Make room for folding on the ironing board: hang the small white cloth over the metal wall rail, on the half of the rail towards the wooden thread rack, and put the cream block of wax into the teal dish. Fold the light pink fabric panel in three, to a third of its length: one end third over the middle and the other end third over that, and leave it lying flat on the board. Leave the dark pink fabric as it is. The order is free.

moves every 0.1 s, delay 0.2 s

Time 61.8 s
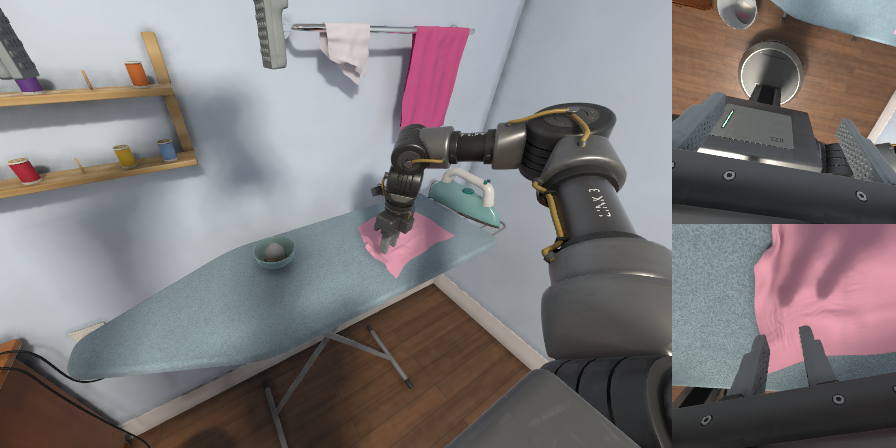C536 R535616387494600506571501571031e588532349 L477504291500600500588500548110e436470236

R485487510503500503500
R492493505
hold
hold
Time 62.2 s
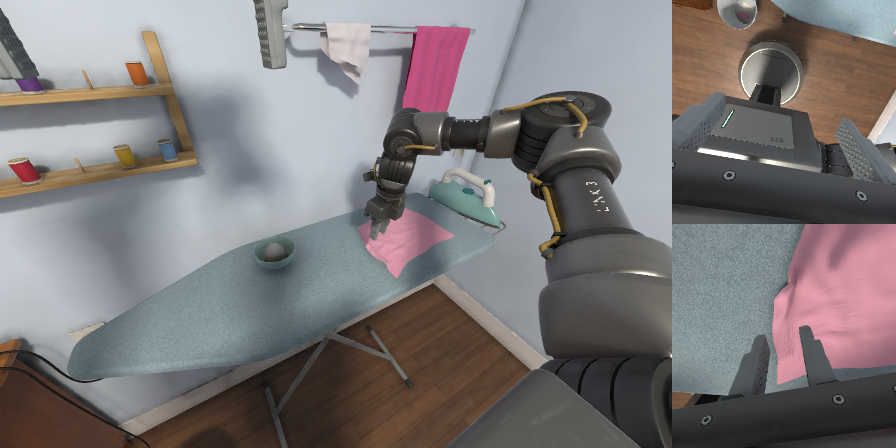C536 R529611391490599510571500570031e585530349 L477504291500600500588500548110e437469236

hold
R498510501500503500500
R496520501499506500500
R495528502499508499500
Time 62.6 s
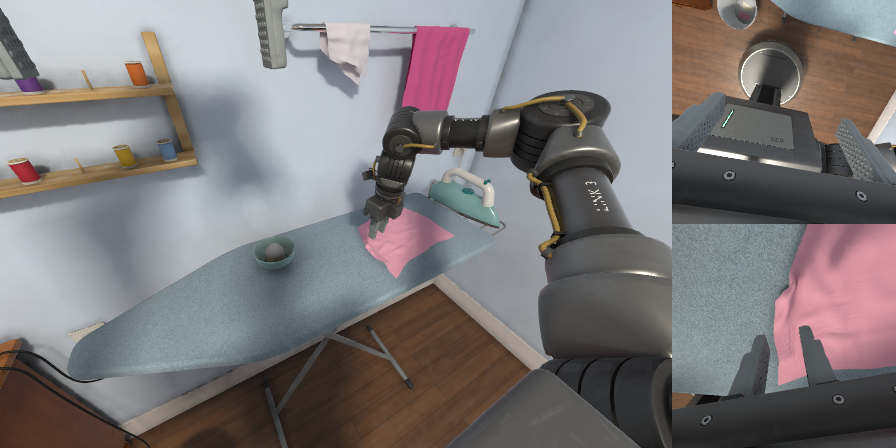C536 R528611391490599510572500569031e584530350 L477504291500600500588500548110e436470236

R495529502499508499500
R495525501500507499500
R497518501500505500500
R499513500
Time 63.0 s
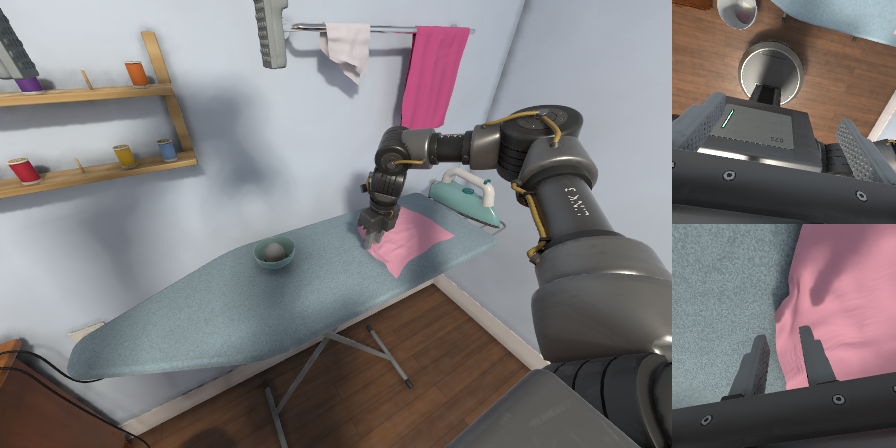C536 R526623392493599509579500561031e580536352 L477504291500600500588500548110e436469236

R500511500
R500510500
R500509500
hold
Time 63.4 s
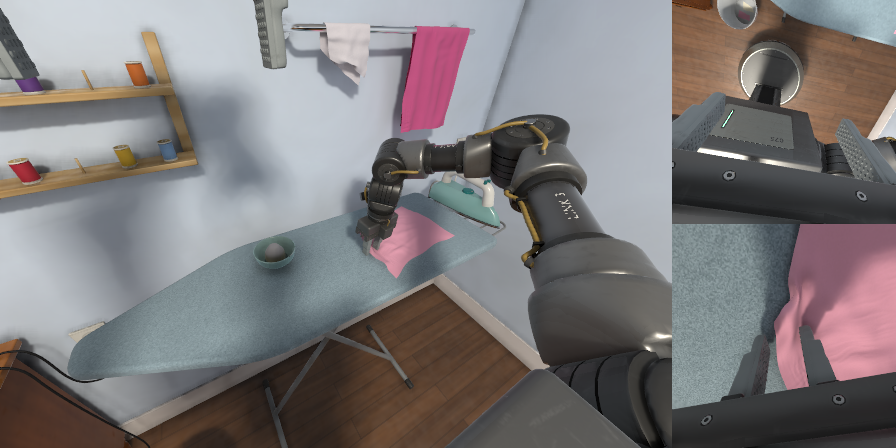C536 R526628392492599510580500560031e579539354 L477504291500600500588500548110e436470236

hold
R500504500500500500493
hold
hold
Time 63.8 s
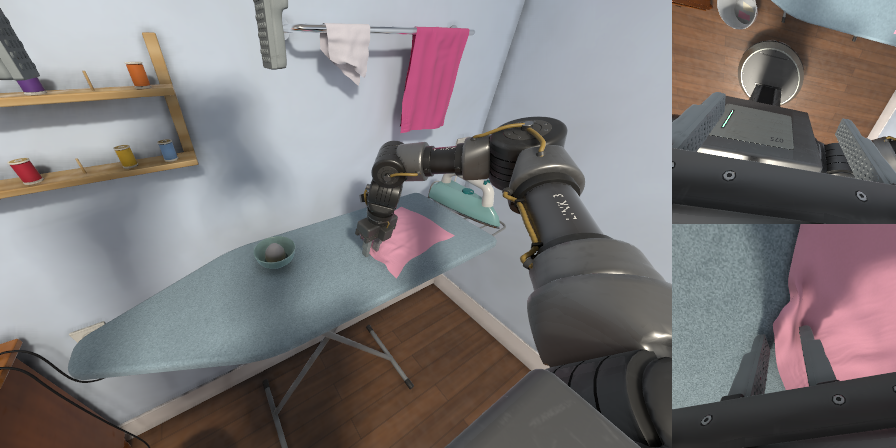C536 R526628392493599510580500559031e579539354 L477504291500600500588500548110e436470237

hold
hold
hold
R499504499499500500490
R499504499499500500490
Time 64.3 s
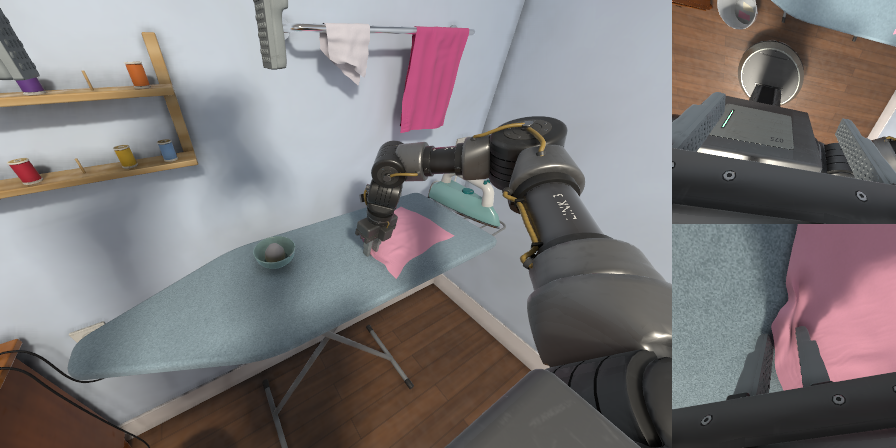C536 R526628392493599511580499559024e579539354 L477504291500600500588500548110e436470237

R499504499499500501503
hold
R500504500499500501491
R500505500499500500491
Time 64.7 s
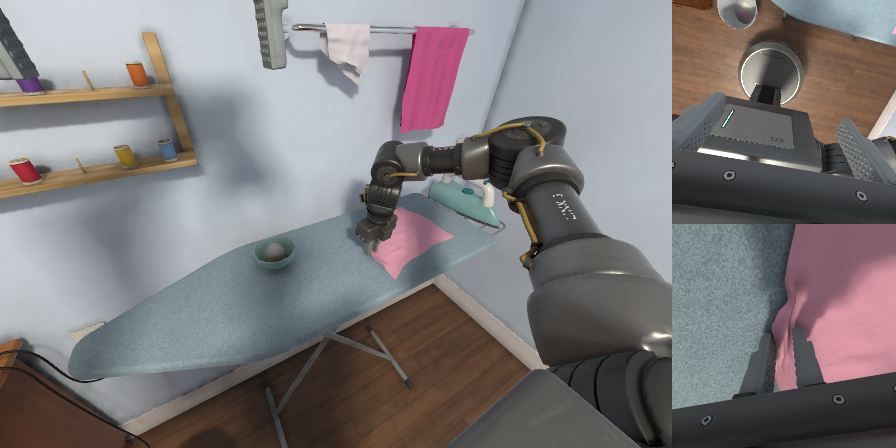C536 R526628392493599510581500559018e579539354 L477504291500600500588500548110e436470237

R500505500500500500491
hold
R499504499499499501504
hold
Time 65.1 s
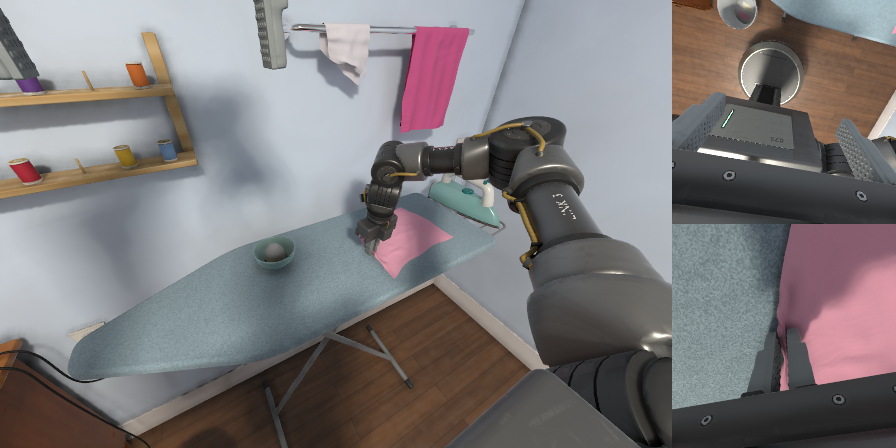C536 R526628392493599511581499559008e579539354 L477504291500600500588500548110e436470237

R499505500499500500497
R500505500500501500494
hold
hold
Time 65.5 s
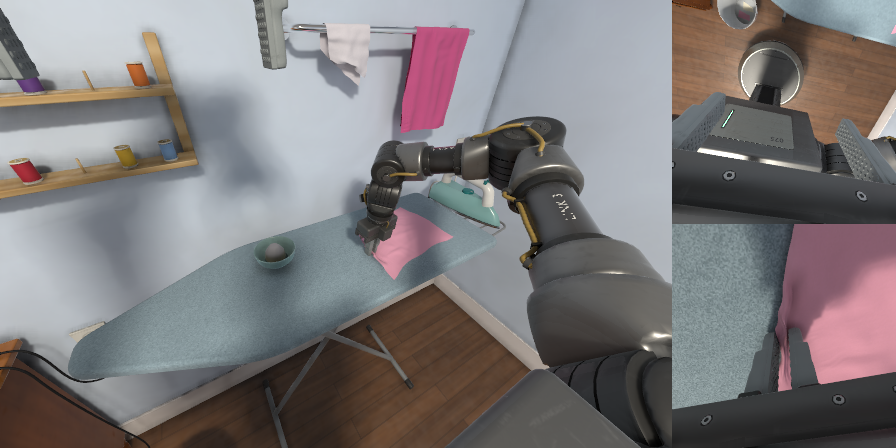C536 R526628392493599510580500559006e579539354 L477504291500600500588500548110e436470237

hold
hold
R500505500499499500490
hold
hold
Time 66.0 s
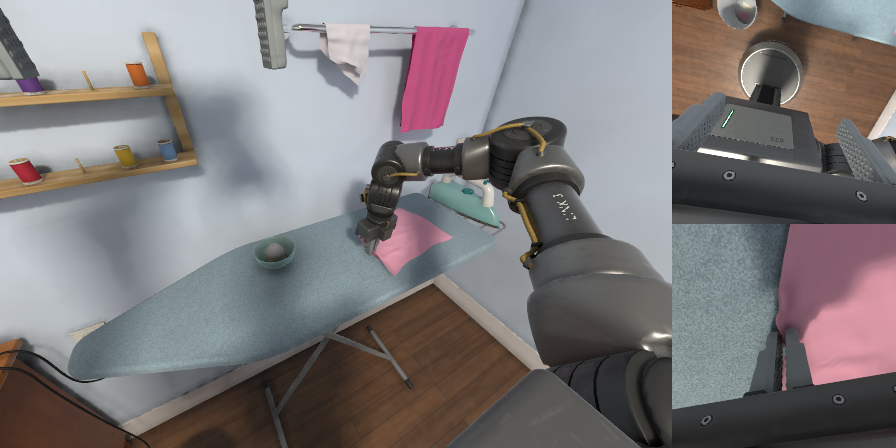C536 R526628392493599510581500559006e579539354 L477504291500600500588500548110e436470237

hold
hold
hold
hold
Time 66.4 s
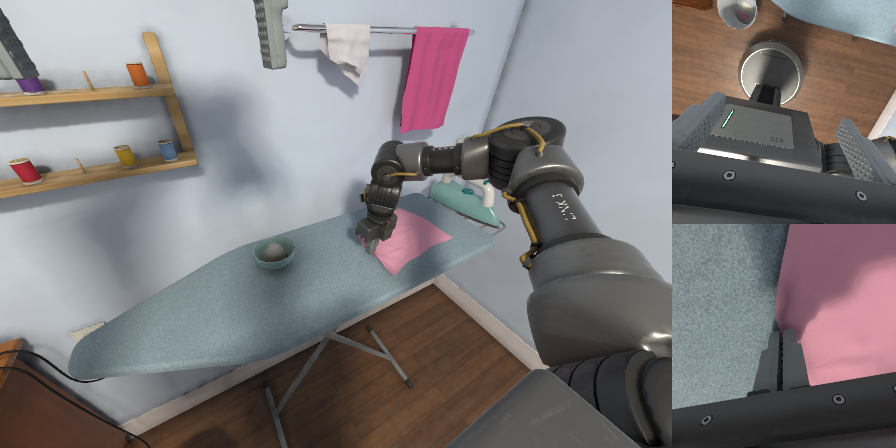C536 R526628392493599510580500560002e579539354 L477504291500600500588500548110e436470237

hold
R501502501498500504500
R502500502495500507500
R504496503492501511500
R506491504490501513500
R507489505489500515500
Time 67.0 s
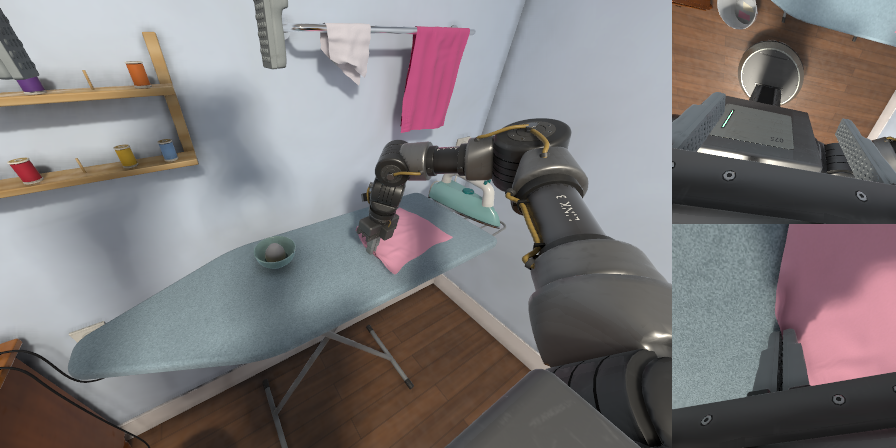C536 R527628393487599505580508560002e583541353 L477504291500600500588500548110e436470236

R507489506490500516500
R508492507491499516500
R509493509492499516500
R511495510492498517500
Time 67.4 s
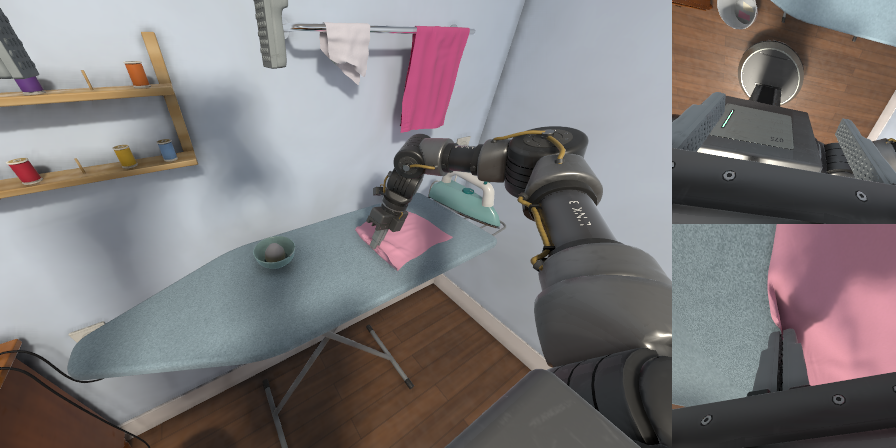C536 R530624395466594491576533556002e589544351 L477504291500600500588500548110e436469236

R512496511493498517500
R512497511494499514500
R511496510496500511500
R511496510499501507500
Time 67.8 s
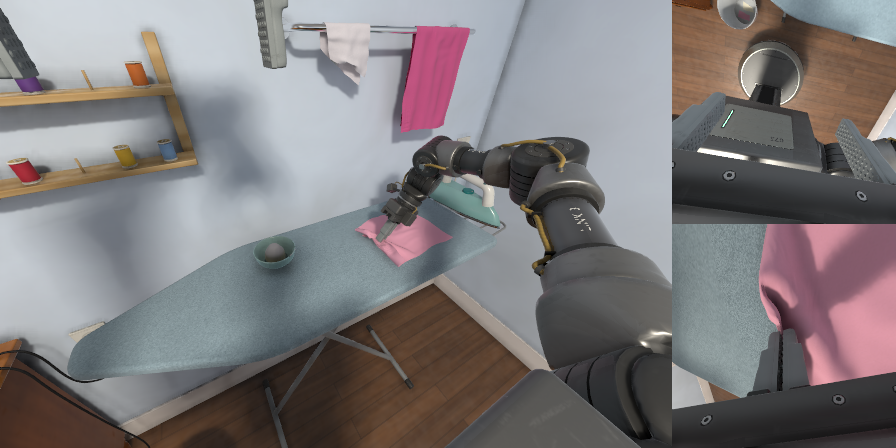C536 R534622399445581481564556553002e589548352 L477504291500600500588500548110e436469236

R511496509501502504500
R508497506
hold
R500500500501500500500
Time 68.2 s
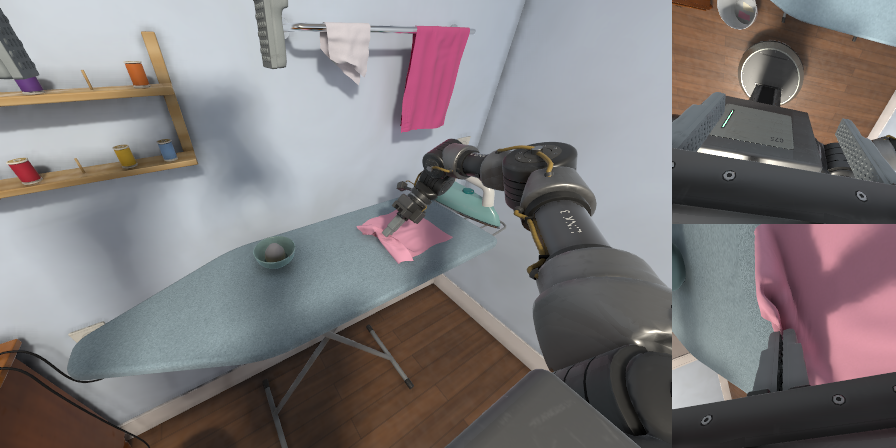C536 R539620403438576480559562551002e589549352 L477504291500600500588500548110e436469236

hold
R500500500
hold
hold
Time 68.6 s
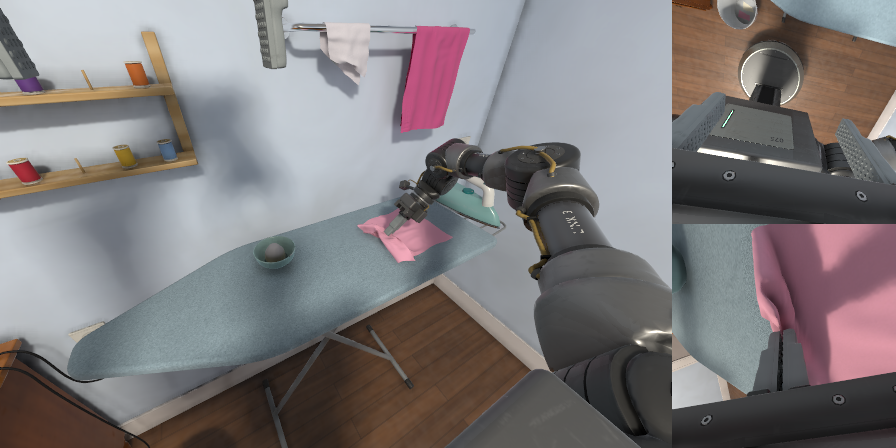C536 R539620403437576481559562552002e590549351 L477504291500600500588500548110e436469236

hold
R502499502498501503500
R506499505496501507500
R509499509494502511500e489511505
R511498511493503512500e488515506
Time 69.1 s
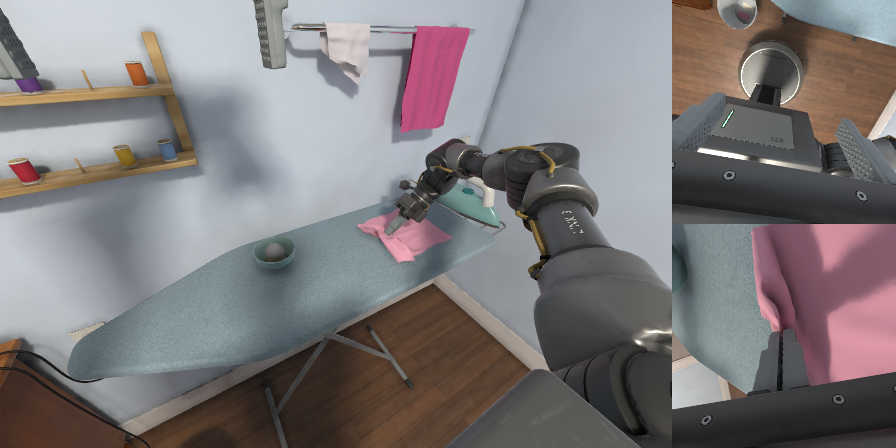C536 R540620404436575481559563551002e589549352 L477504291500600500588500548110e436470236

R515499513496503508500e488515505
R517501514501502501500e487510504
R519502515505500496500e489505504
R518504516507500492500
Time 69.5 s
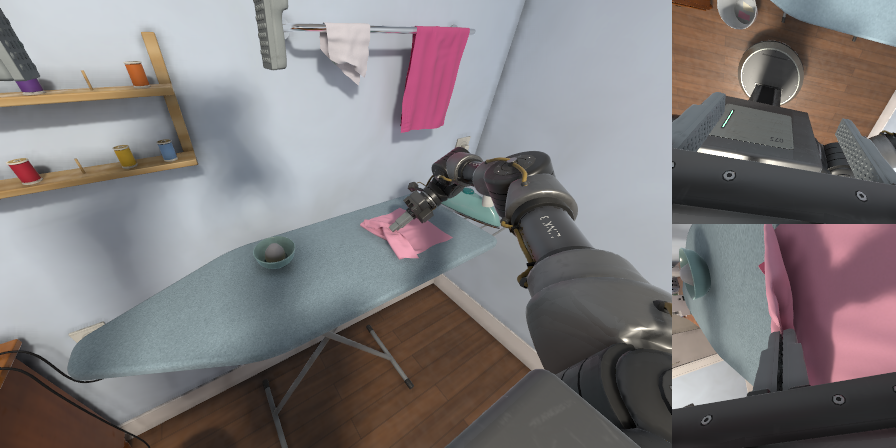C536 R544620408426563478550574544002e584555354 L477504291500600500588500548110e436469236

R513507512509500489500
R507508507511500487500
R504508503512500487500
R503507501511500488500
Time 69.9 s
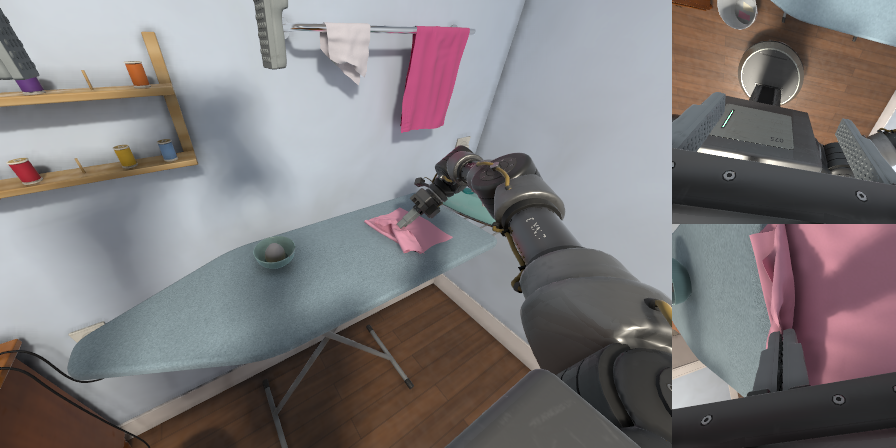C536 R552622414434574486559562551002e582553354 L477504291500600500588500548110e436469236

R502505501508500490500
R501504501506500493513
hold
hold
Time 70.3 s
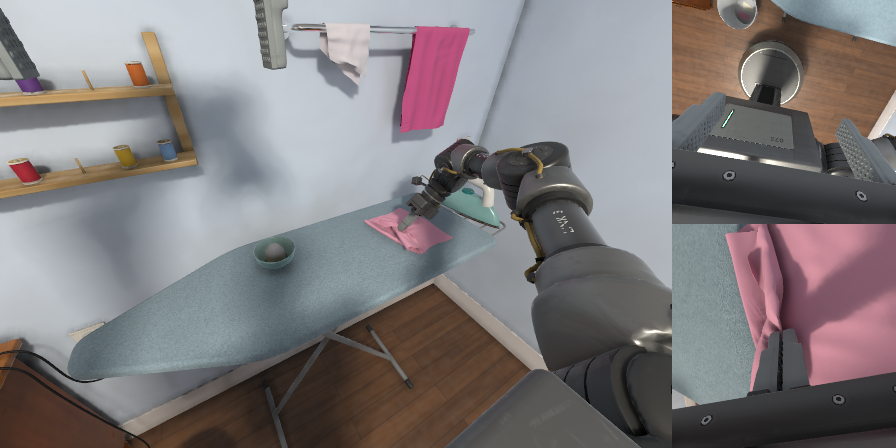C536 R553625415446584496567546558002e588549352 L477504291500600500588500548110e436470236

hold
hold
hold
R503492500
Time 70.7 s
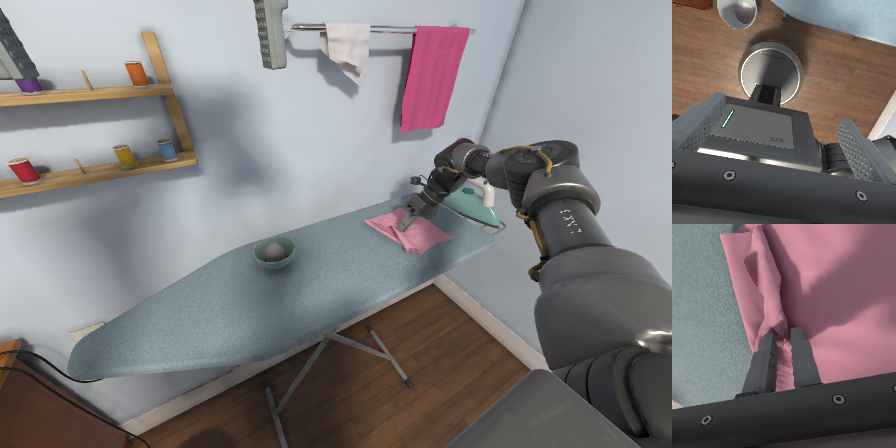C536 R553625415448585498568543560015e590548351 L477504291500600500588500548110e436469236

R508484500
R511479501
R511480501500500499504e496491501
R510483503503500495500e496492500
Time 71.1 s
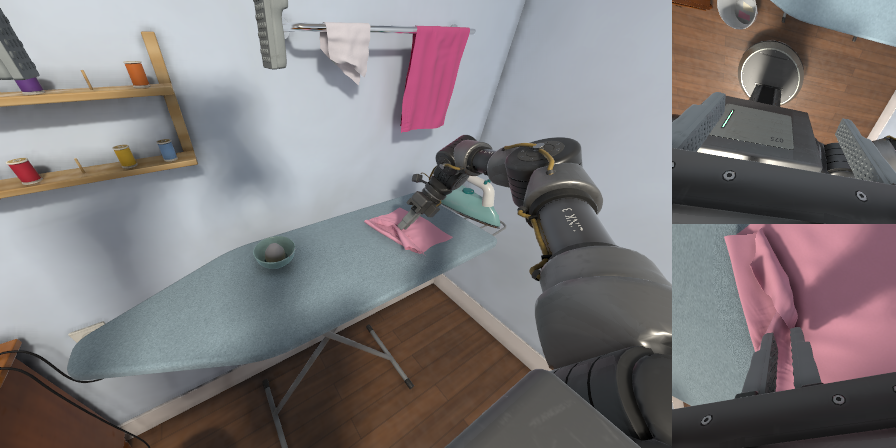C536 R555621415448585498568543560015e590545351 L477504291500600500588500548110e436469236

R509487506506500492509e500493499
R510490507507500490500
R510491507507499490500
R508492506506499491500
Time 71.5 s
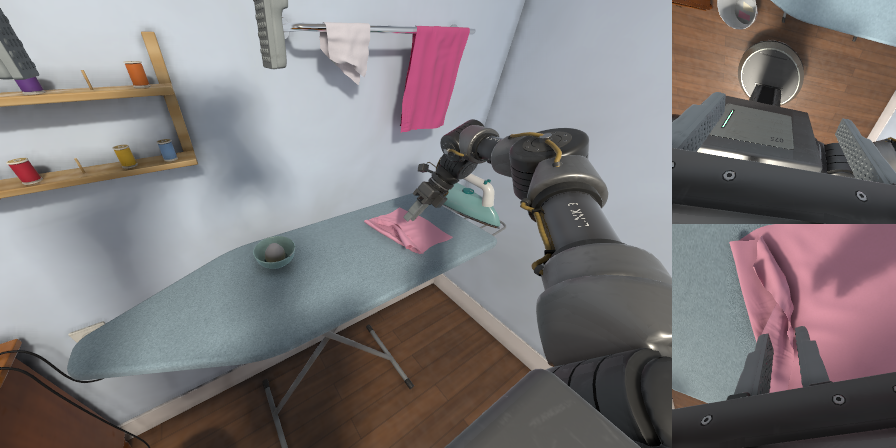C536 R559615417453588502570536561024e590543351 L477504291500600500588500548110e436469236

R505495504505500494500
hold
R501500501
hold
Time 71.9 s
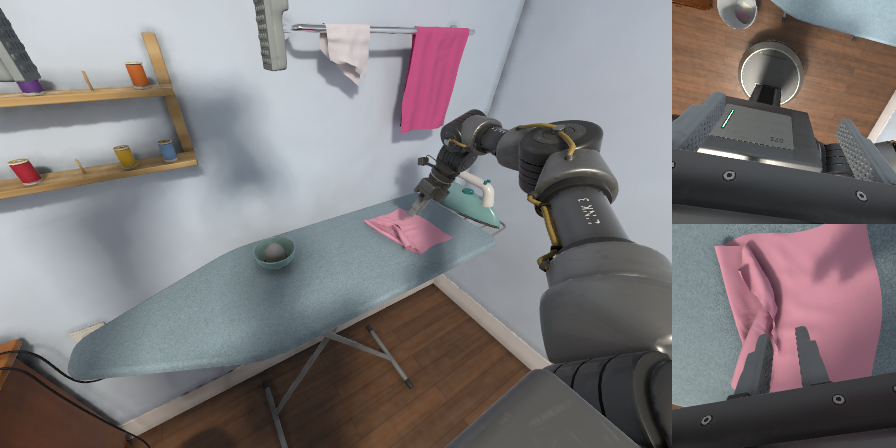C536 R562612420464593510574521564024e592540349 L477504291500600500588500548110e437469236

hold
R498503494500501496500
R496507488501503493503
R495511482502505489500
